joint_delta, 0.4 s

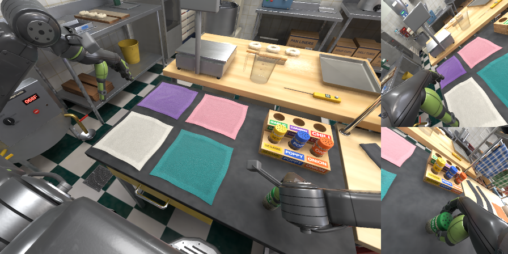R joints 90 34 -113 137 -135 99 -50, 357 -132 918, -1 -1 -100, 92 -39 -1, 37, tips 15 19 124, 24 71 126, 6 71 125, -10 40 62, -21 40 56. L joints -1 80 35 121 81 -91 25, 380 416 1128, 0 0 -100, -100 0 0, 96, tips 15 12 123, 21 -106 124, 4 -106 125, -13 -107 122, -28 -104 102. Torso joints 445. Base. Head 25 48. Camera 93 35 1413, 61 28 -74, 42 -91 0

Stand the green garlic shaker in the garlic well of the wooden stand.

R514504514508522505494485t501518497i499490498m499491498r500500496l500500498
